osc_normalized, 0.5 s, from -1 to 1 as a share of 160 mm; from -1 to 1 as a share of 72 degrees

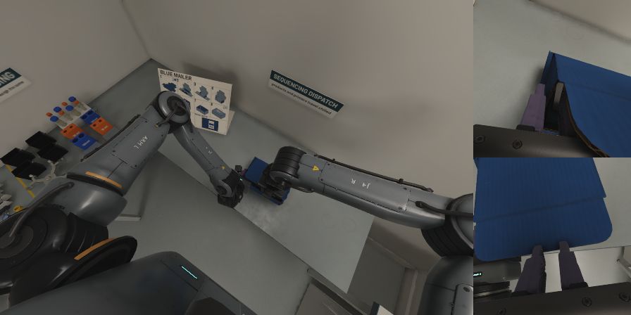R 381 -10 1022, 0 0 -100, 0 -100 0, 22. L 431 104 922, 77 0 -64, 7 -99 9, 22. Base. Camera 209 30 1665, 33 20 -92, 53 -85 0

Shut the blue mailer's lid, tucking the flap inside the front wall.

[0.000, 0.000, 0.000, 0.000, 0.000, 0.000, 0.53, -0.134, 0.290, 0.200, 0.007, 0.160, -0.048, 0.53, 0.000, 0.000, 0.000]
